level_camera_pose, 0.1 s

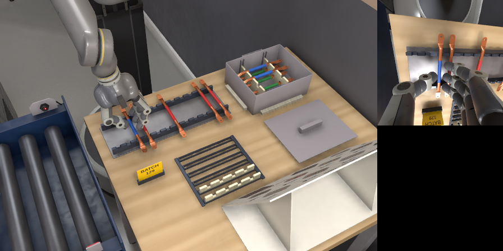R -177 811 734, 16 98 7, 88 -18 44, 12, tips 0 -19 176, 30 17 178, 0 16 178, -30 16 178. Base. Camera 1714, -1 75 66, 100 1 0
R456703434516598507588482544012t500500500i500500500m500500500r500500500 B500500500

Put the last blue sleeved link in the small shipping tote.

R456704434516598507588483544011
